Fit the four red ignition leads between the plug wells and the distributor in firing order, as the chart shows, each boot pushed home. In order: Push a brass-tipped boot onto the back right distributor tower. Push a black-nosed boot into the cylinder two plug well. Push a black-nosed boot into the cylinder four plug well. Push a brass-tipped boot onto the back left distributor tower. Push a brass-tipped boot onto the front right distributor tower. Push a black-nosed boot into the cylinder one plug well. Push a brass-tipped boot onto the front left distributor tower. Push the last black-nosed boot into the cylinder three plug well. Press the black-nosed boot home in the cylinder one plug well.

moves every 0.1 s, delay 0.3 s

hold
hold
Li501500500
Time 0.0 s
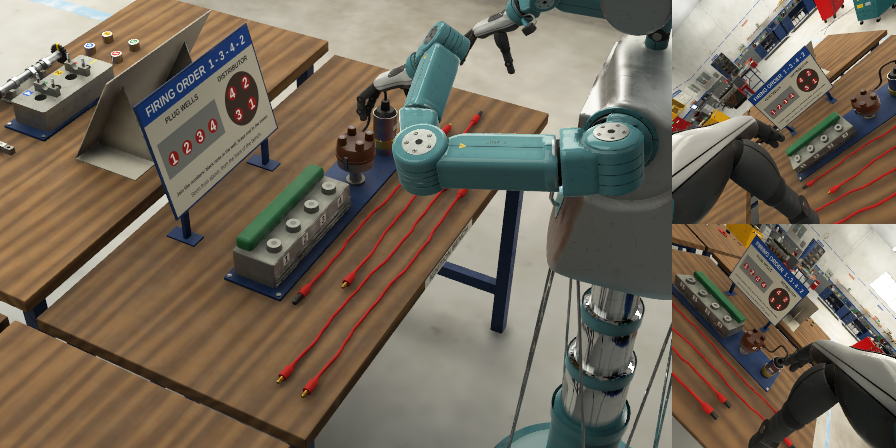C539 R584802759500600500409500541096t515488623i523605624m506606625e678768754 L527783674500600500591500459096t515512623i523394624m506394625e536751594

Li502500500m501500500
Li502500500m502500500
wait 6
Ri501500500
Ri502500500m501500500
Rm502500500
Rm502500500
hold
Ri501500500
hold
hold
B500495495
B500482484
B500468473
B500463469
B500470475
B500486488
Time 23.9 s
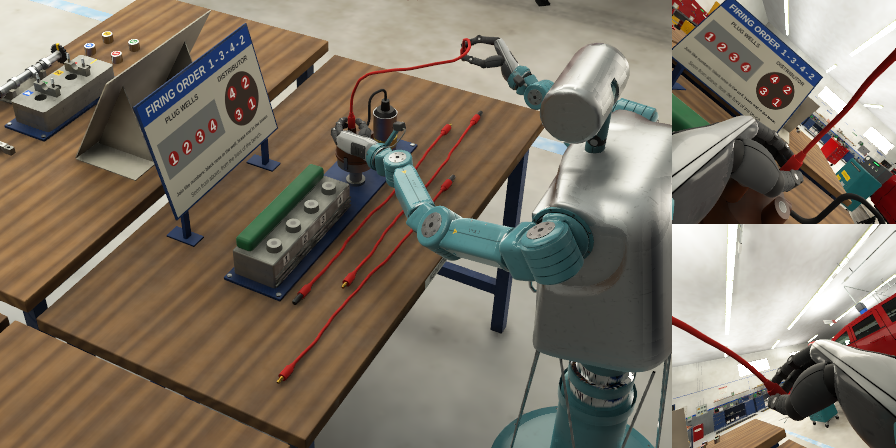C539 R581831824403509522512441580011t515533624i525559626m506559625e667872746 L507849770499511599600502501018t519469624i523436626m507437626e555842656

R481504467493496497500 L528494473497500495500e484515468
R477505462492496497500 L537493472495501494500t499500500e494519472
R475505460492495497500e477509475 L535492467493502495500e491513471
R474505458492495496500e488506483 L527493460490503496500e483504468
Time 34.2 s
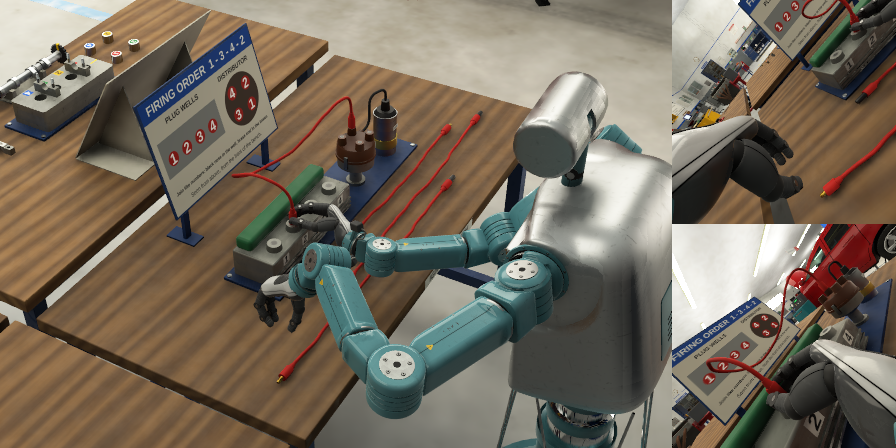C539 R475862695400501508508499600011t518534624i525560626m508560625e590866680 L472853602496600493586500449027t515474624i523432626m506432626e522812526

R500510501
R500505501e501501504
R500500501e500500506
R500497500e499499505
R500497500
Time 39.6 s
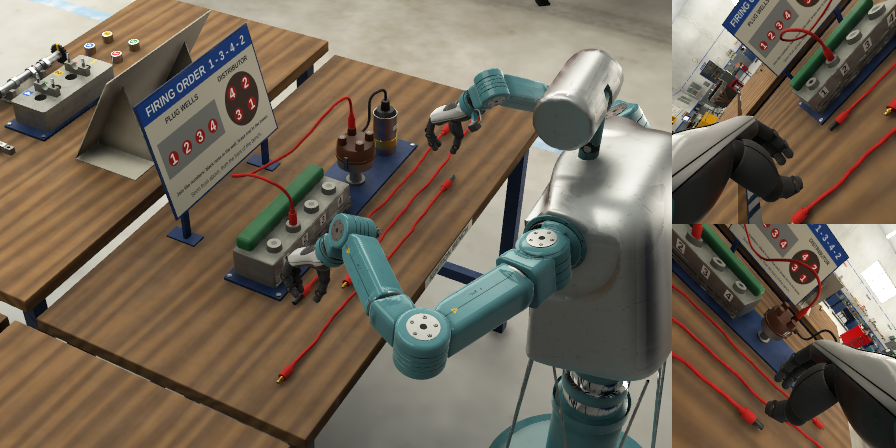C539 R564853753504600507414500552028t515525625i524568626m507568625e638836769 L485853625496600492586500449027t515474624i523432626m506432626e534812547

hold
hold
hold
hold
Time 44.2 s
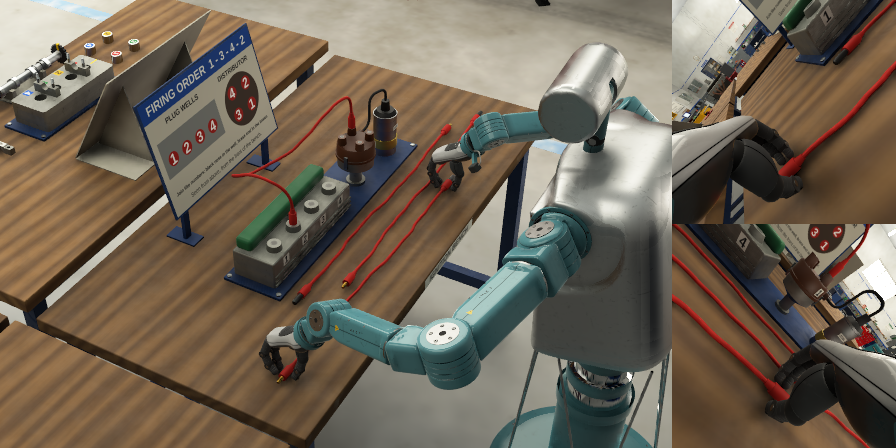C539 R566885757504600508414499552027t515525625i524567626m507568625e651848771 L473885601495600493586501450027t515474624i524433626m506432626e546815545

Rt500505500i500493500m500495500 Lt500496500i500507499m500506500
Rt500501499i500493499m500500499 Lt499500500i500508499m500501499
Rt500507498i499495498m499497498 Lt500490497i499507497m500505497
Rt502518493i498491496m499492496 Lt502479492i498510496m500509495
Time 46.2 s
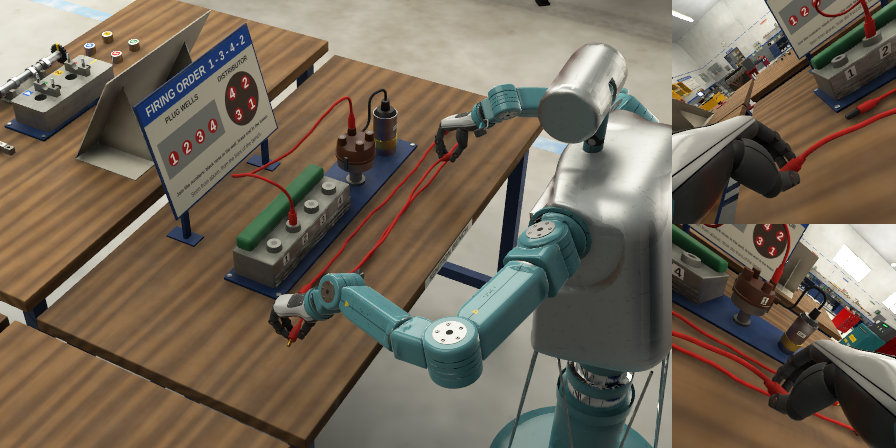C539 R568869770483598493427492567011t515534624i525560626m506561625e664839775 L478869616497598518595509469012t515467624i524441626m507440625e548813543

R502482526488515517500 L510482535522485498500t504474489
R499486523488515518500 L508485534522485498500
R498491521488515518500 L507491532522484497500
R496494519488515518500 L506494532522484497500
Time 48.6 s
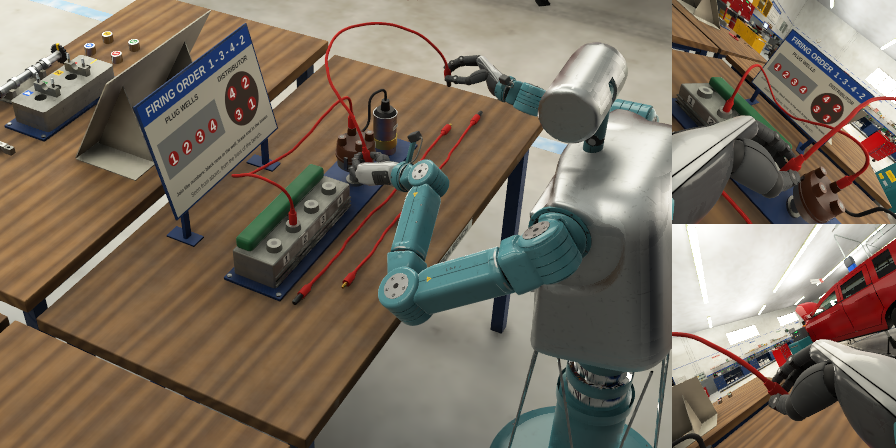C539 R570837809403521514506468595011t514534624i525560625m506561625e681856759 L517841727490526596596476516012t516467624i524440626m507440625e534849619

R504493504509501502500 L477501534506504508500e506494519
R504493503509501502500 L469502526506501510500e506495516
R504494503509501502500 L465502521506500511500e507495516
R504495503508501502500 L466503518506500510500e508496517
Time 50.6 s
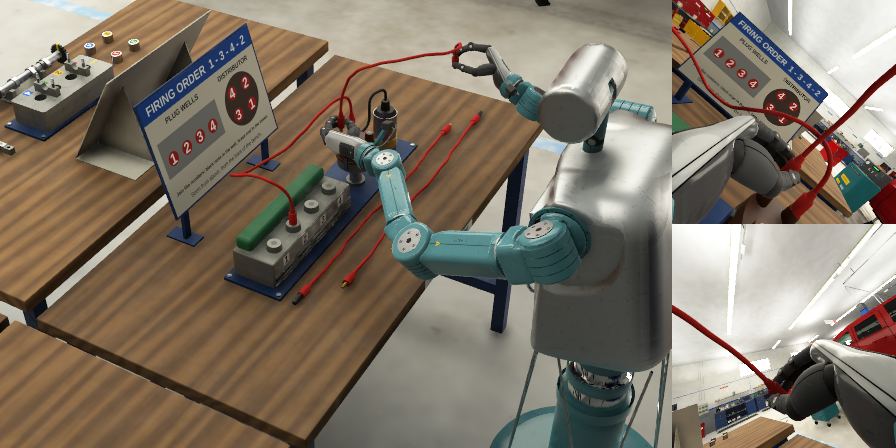C539 R574830813403509521512441580011t515534624i523560625m507560625e677866751 L501841759499509600600500501012t516467624i524440626m507440625e542842642

hold
hold
hold
Rt502526489
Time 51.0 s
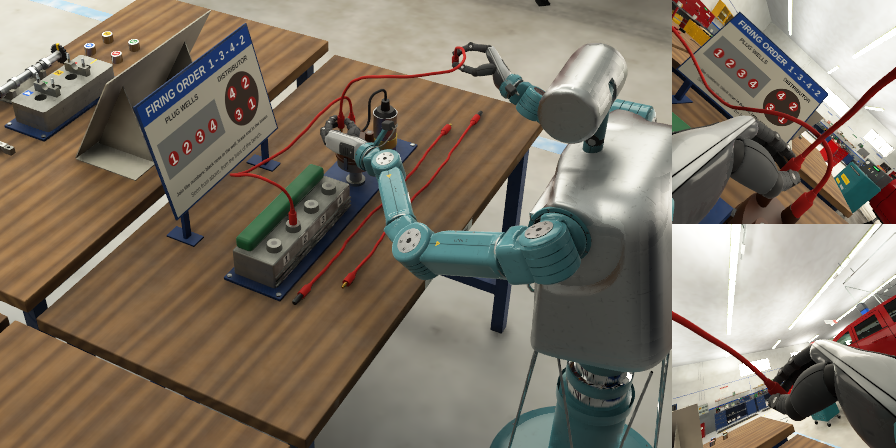C539 R574830813403509521512441580011t515534624i523560625m507560625e677866751 L501841759499509600600500501012t516467624i524440626m507440625e542842642

hold
Lt504474490i497515494m499512495
hold
hold
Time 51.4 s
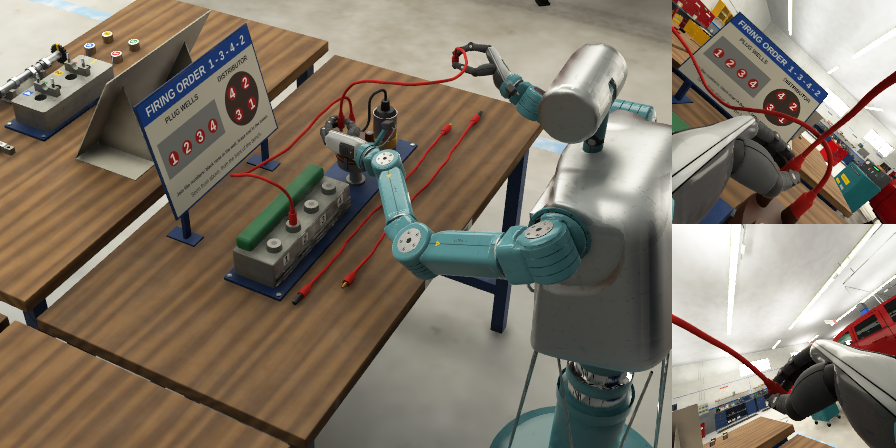C539 R574830813403509521512441580011t515534624i523560625m507560625e677866751 L501841759499509600600500501012t516467624i524440626m507440625e542842642

hold
hold
hold
hold
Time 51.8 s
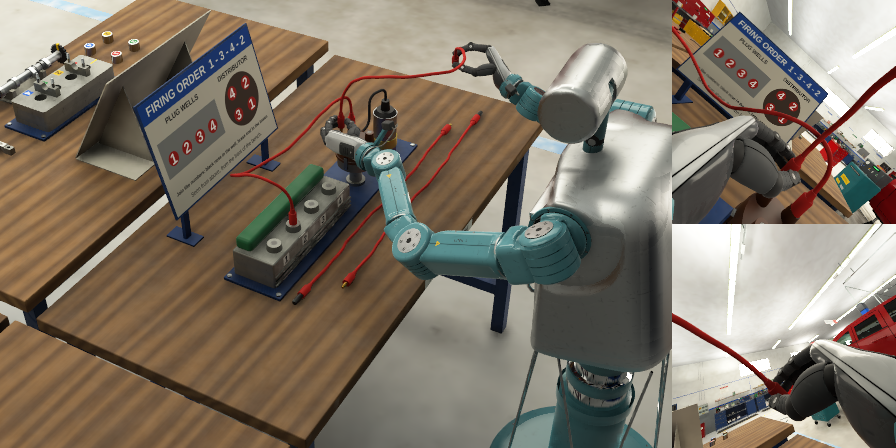C539 R574830813403509521512441580011t515534624i523560625m507560625e677866751 L501841759499509600600500501012t516467624i524440626m506440625e542842642

hold
L501503500498500500500
L502505500497500501500
L501505500
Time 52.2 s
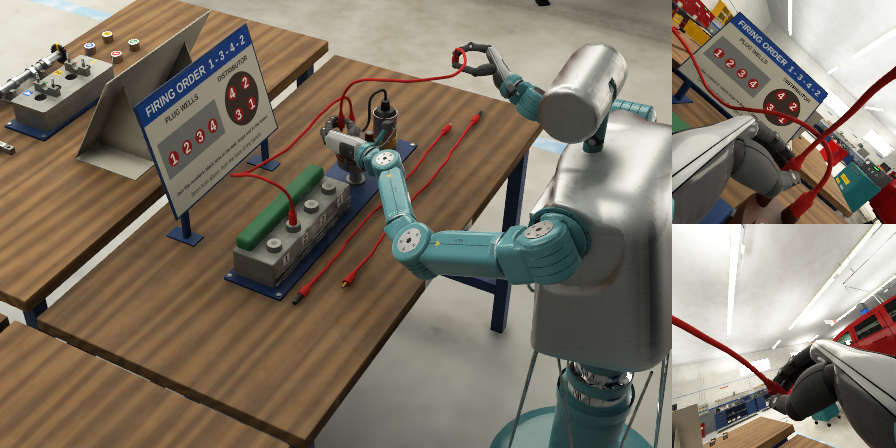C539 R574830813403509521512441580011t515534624i523560625m507560625e677866751 L501841759499509600600500501012t516467624i524440626m506440625e542842642

L500506500499500500500
L500508500
L501509500e501500500
L500506500e500498500
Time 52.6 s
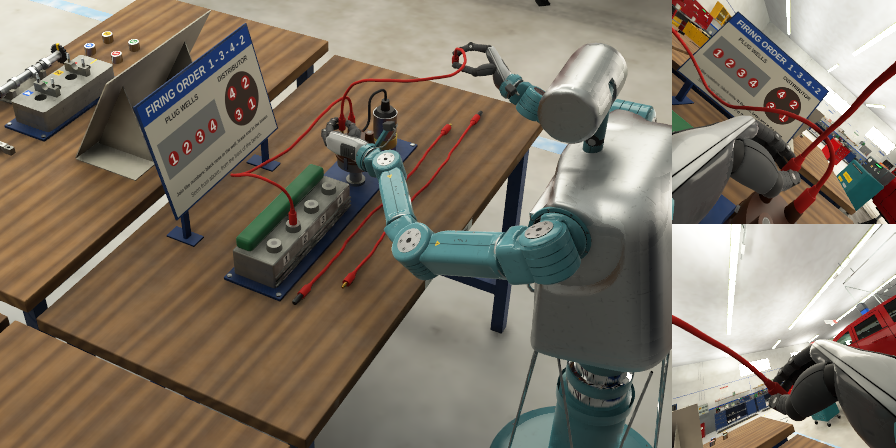C539 R574830813403509521512441580011t515534624i523560625m507560625e677866751 L501843759498511599600501501012t516467624i524440626m506440625e542843642

Le500499500
hold
hold
L500506501t504472488i497516494m499514494
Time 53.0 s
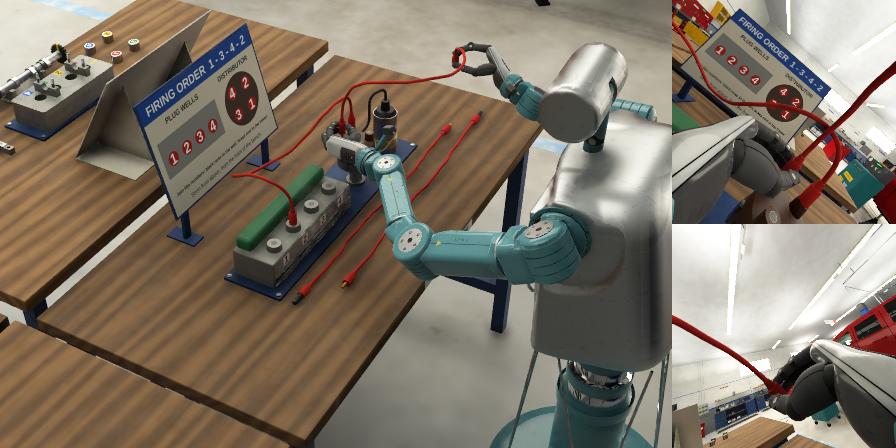C539 R574830813403509521512441580011t515534624i523560625m507560625e677866750 L501845759499511599600501501012t516467624i524440626m506440625e542843642

L500511501t504470486i497517493m499514493e501500501
L500514501499500500500e500500501
L500514500i497518493m499515493e501501501
L500516500e503504501
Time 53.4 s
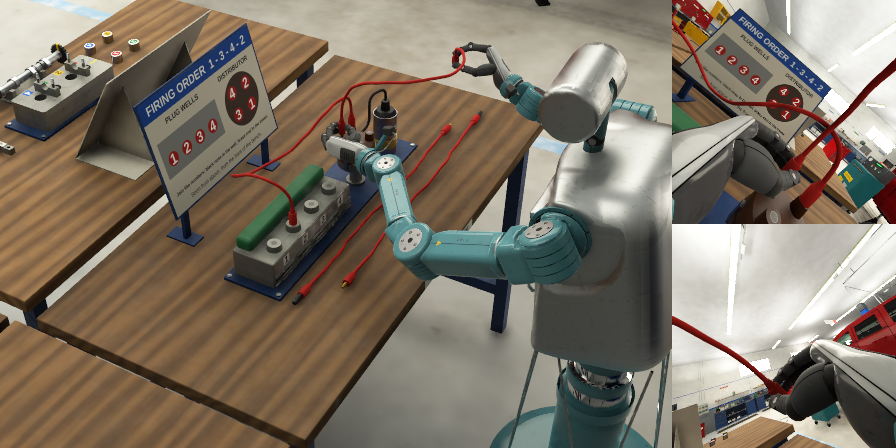C539 R574830813403509521512441580011t515534624i523560625m507560625e676866750 L501846759499511599600501501012t517467624i524440626m506440625e542843643

L500519501e504506501
Lt500471488m498516492e504505501
L499514500
hold
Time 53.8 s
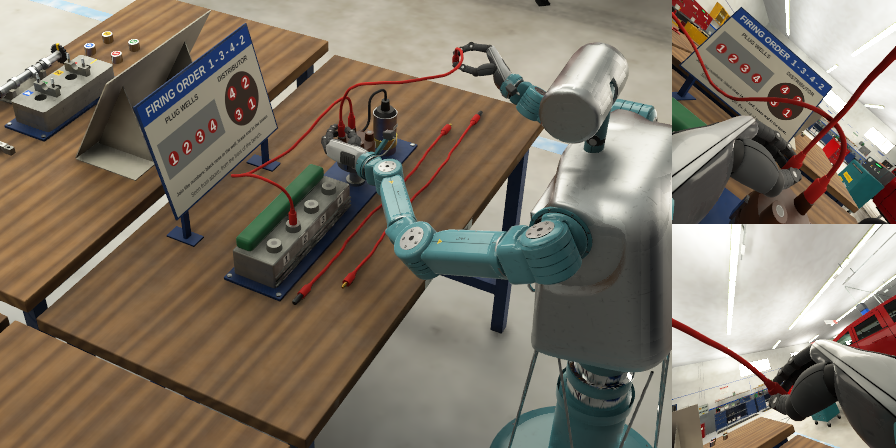C539 R575830813403509521512441580011t515534624i523560625m507560625e676866750 L501848759499511599600502501011t520466623i527439626m507440626e542843643

hold
R499501502 L499509501
L499506501e497497499
L499502501e496495499
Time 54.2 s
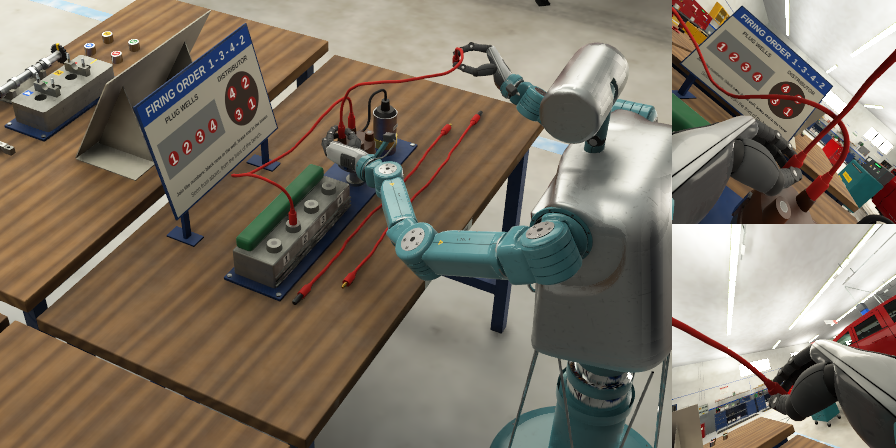C539 R575830813403509521512441580011t515534624i523560625m507560625e676866750 L501849759499510599600502501011t520465624i527439626m507440626e543843643

L499500501e497496499
L499500501e499497500
L500500501
hold
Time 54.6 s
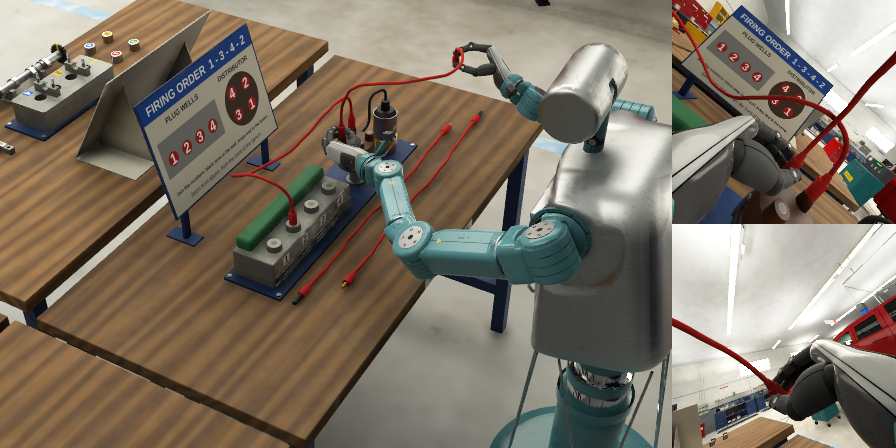C539 R575830813403509521512441580011t515534624i523560625m507560625e677866751 L501849759499512599600501501011t519466624i527439626m507440626e542842643

hold
L499502501t501484494i497509497m499508496
Lt501500500i500500501m500501500
L499503501500500500500t500501500i500499500m500499500
Lt500501500i500498500m500498500
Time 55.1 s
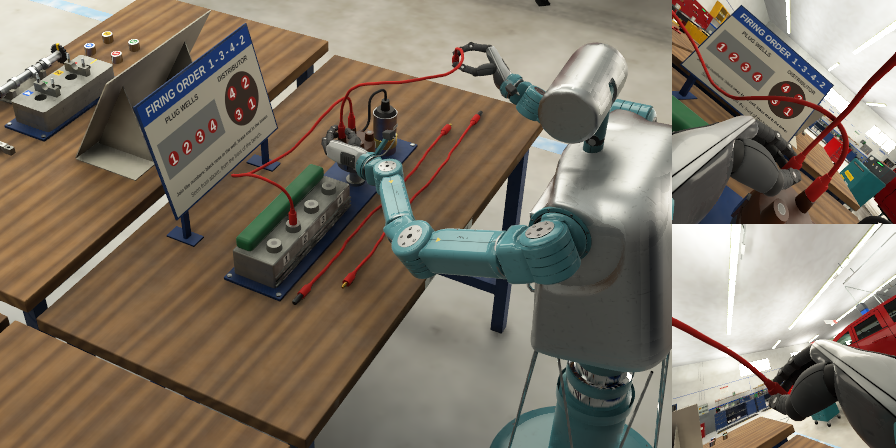C539 R574830813403509521512441580011t515534624i523560625m507560625e677866751 L501849759499512599600501501011t518466624i526440626m507440626e541841643

L500502501t499501500i500498499m500498500
R499501499 L500500499t499502500i500497500m500497500
R496501494499500500500 L500499493t498507499i499493499m500493499
R493501488497499499500 L501498486t498506500i498495499m500495499e496511484
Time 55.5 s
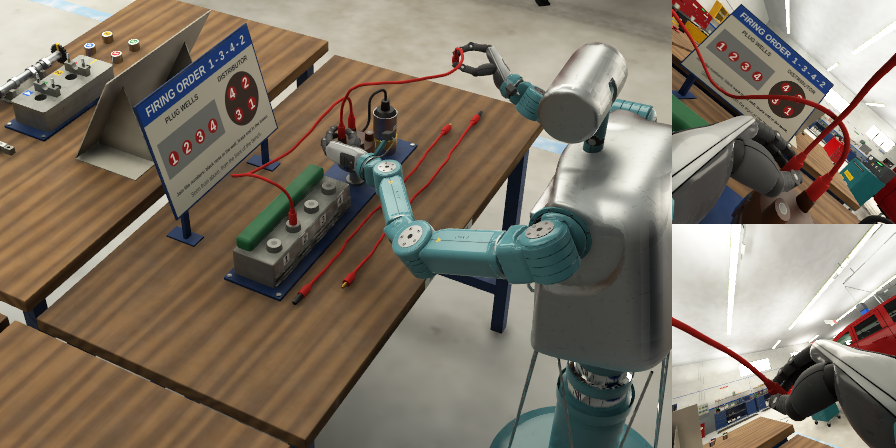C539 R574830813403509521512441580011t515534624i523560625m507560625e677866751 L501849760499512599600501501015t519469624i526438627m507438626e541842643

R488502480496498498500 L507496478500500499500t498503500e496518476
R483504472495497497500 L515493473499500497500e493517470
R479505464493496497500 L528492471497500495500t499499500i499500500e491511470
R475505459491495496500 L538492471495500494500e491506473
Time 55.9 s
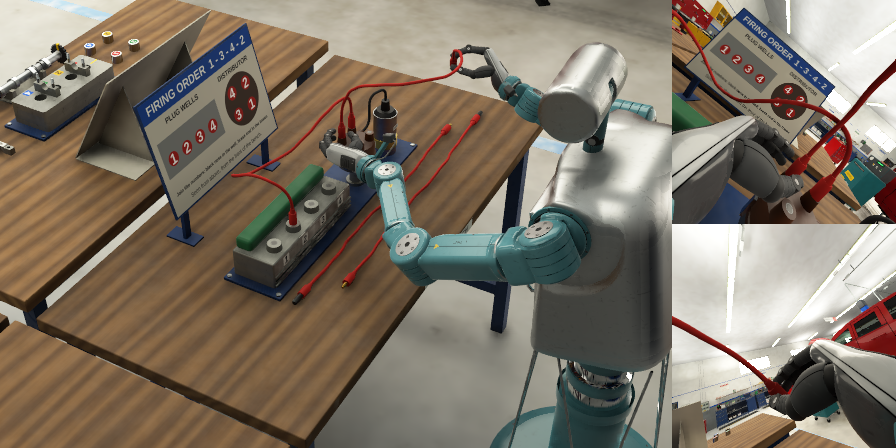C539 R572830810403510520511443581011t515534624i523560625m507560625e677866751 L502849756499512599600501501027t517475624i525432625m507432625e540844639

R474505457491495496500 L537492467492501496500t499500500e488500472
R473506456491495496500 L528495460487503498500e483493468
R473506455491495496500 L510498453483504503500e478483461
R473506455491495496500 L494499450480505507500e476473457
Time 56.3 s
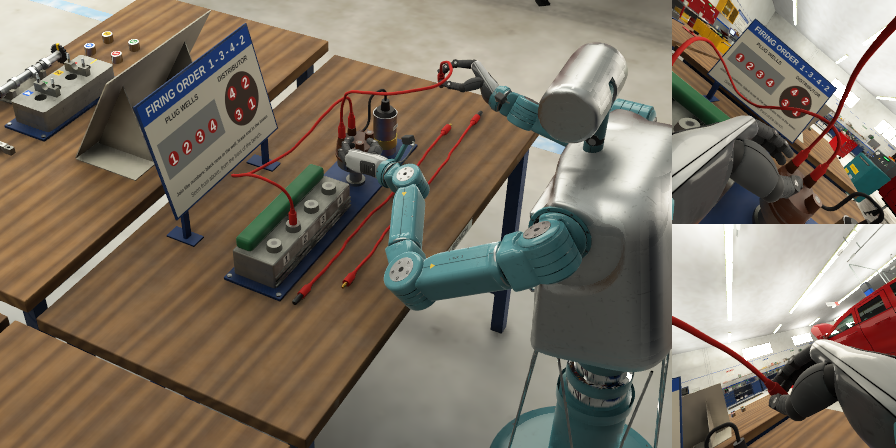C539 R563833793402517513503452588011t515534624i523560625m507560625e675865753 L514845743499518598600494502027t516474624i524432625m507432625e537849627

R473506455491494496500 L485500450478506510500e478468455
R473506455491494496500 L482501451477507510500e483466456
R473506456490495496500t504526490i498486495 L481502451477506510500e487466456
R472506456490496496500 L481502451478506510500e492468459
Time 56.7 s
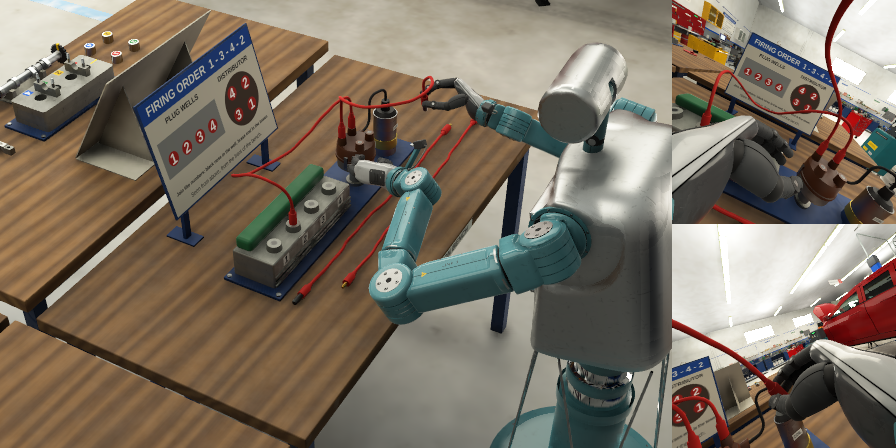C539 R551836774403523504495464593011t514534624i523560625m507560625e665868752 L517845722502542591600500497027t515474624i524432625m507432625e529843611

R471508456491498496500 L481502451478506510500e496470461
R471509457490500496500 L481502451478506510500e500472463
R470509457489502497500e458506466 L481502452478506511500e503475466
R469511458489505497500e457499473 L482502452478506511500
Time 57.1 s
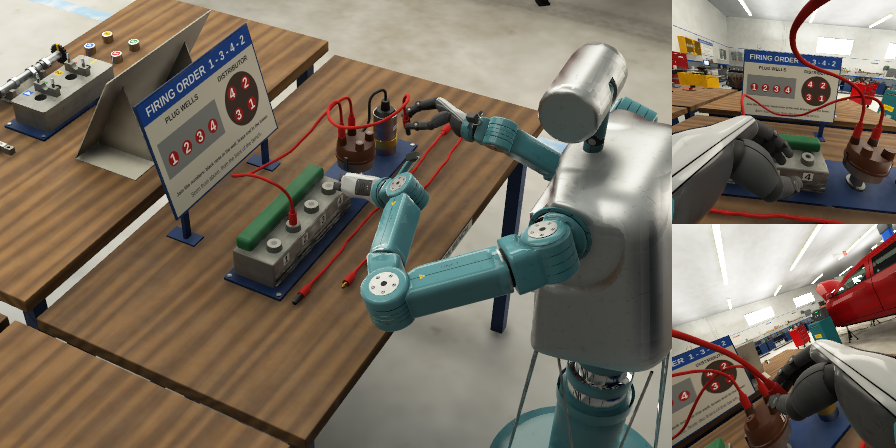C539 R540839754404529493487479597012t515534624i523560626m507560625e649873746 L509847700501570572598512486027t515474624i524432625m507432625e523829593

R467513459489509497500e454491480 L482503452478505510500
R465514462489513498500e452486479 L482504453478505510500
R463514468491516501500e455484471 L482503454478506510500
R462513475494516503500e458480474 L484503455479506510500
